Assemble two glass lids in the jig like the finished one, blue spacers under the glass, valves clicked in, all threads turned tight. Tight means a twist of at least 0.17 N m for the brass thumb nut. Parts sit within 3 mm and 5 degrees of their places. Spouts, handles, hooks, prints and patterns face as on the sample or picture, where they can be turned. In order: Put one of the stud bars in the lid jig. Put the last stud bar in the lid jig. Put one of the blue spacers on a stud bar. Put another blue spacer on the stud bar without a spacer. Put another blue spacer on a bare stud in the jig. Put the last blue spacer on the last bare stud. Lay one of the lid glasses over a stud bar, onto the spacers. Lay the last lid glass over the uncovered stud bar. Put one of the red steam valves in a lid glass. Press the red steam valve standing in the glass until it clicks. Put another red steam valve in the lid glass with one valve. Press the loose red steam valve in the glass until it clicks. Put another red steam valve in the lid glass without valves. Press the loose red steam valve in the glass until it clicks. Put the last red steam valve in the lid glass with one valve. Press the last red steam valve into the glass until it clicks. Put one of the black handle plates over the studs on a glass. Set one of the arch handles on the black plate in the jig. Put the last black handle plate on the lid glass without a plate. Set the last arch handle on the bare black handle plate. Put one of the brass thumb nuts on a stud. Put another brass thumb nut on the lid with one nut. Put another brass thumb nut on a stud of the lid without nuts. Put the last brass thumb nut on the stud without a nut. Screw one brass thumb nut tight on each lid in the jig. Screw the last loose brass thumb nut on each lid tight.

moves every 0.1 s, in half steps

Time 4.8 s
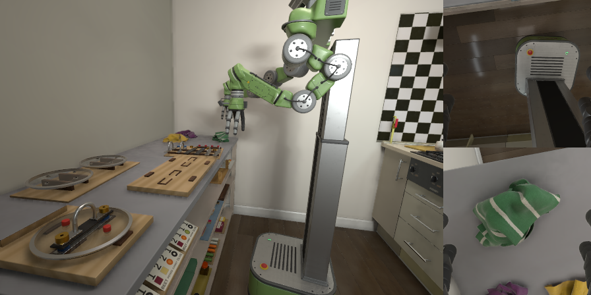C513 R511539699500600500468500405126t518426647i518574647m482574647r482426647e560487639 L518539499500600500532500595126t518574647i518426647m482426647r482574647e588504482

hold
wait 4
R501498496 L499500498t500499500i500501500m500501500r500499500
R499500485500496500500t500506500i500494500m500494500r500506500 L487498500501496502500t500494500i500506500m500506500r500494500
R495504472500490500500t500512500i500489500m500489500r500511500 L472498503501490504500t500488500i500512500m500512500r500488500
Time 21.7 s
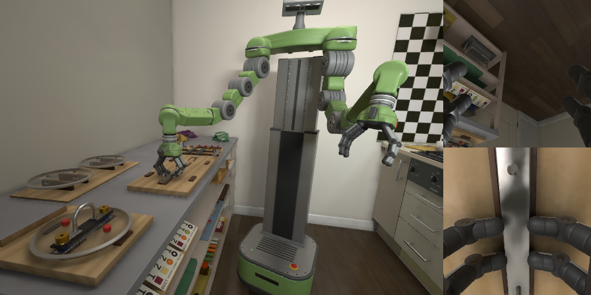C513 R450585461500600499402500519018t518482630i518517630m482517630r482482630e504516517 L608542401473594480560500420096t518556647i518444647m482444647r482556647e631525479

R503502501
hold
R501498504
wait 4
R503498501
R504500501
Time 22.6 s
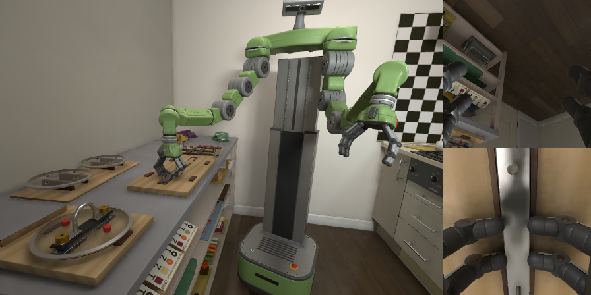C513 R450585461500600499402500519018t518482630i518517630m482517630r482483630e504516517 L608542401473594480560500420096t518556647i518444647m482444647r482556647e631525479

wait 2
Rt500505497i500491495m500493496r500507497
Rt500502499i500496498m500497499r500503499
Rt500499500i500500501m500500501r500500501
Ri500501500m500501500r500499500
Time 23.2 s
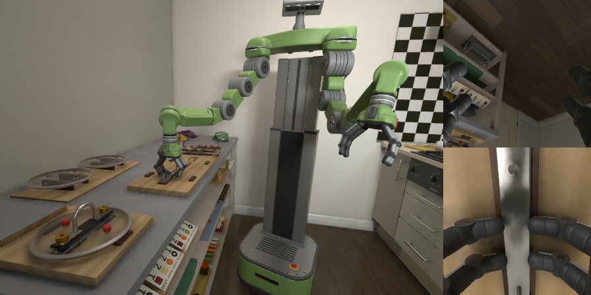C513 R450585461500600499402500519019t518482629i518517631m482517630r482483630e504516517 L608542401473594480560500420096t518556647i518444647m482444647r482556647e631525479

Rt500498500i500502500m500502500r500498500
Rt500497500i500503500m500503500r500496500
Rt500495500i500505500m500505500r500494500
Ri500507500m500507501r500493501
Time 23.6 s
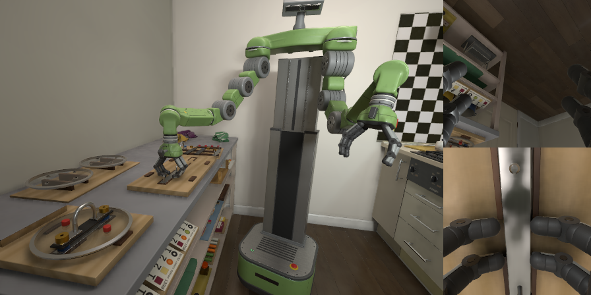C513 R450586460500600499402500519024t518479629i518519630m482519630r482480630e504516517 L608542401473594480560500420096t518556647i518444647m482444647r482556647e631525479

Rt500497501i500507500m500507501r500494501
Rt500499501i500506500m500506501r500497501
Rr500500501
Ri500501500r500501500
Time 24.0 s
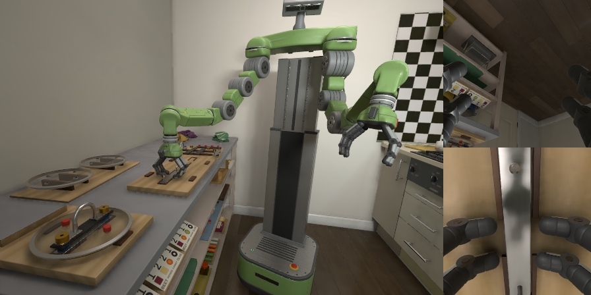C513 R450586460500600499402500519034t518476630i518526630m482525630r482475631e504516517 L608542401473594480560500420096t518556647i518444647m482444647r482556647e631525479

Ri500498500m500503502
R501498502500500500500m500500501
Rm500498500
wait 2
Rm500499500
Rm500499500
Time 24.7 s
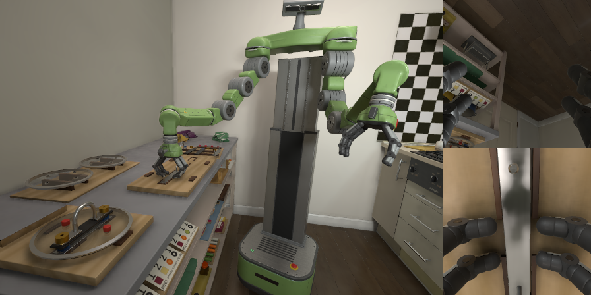C513 R450586461500600499402500519032t518476630i518524630m482524631r482476631e504516517 L608542401473594480560500420096t518556647i518444647m482444647r482556647e631525479

hold
hold
R501480504
R499460511500504500500
R494442532500516500500
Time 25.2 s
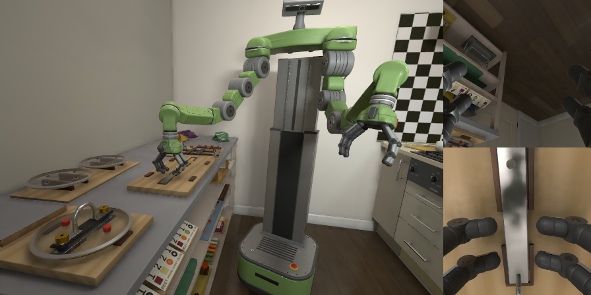C513 R450580462500600499402500521032t518476630i518524630m482524631r482476631e504517518 L608542401473594480560500420096t518556647i518444647m482444647r482556647e631525479

R489440556500530500500
R486454583500544500500
R484474603502554499500
R487490612501560497500
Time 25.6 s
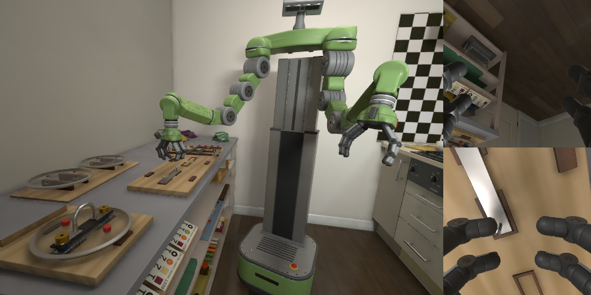C513 R446572479499600498415500552032t518476630i518524630m482524631r482476631e506524527 L608542401473594480560500420096t518556647i518444647m482444647r482556647e631525479

R490498615501562497500
R498504613502562499500
R504504611502564499500
R509504609502564499500
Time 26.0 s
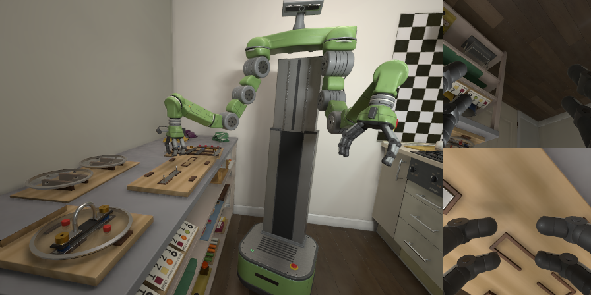C513 R446572503499600498447501585032t518476630i518524630m482524631r482476631e510532539 L608542401473594480560500420096t518556647i518444647m482444647r482556647e631525479

R513504607504562499500
R518504604504562499500
R523502600502562499500
R528504594501560497500
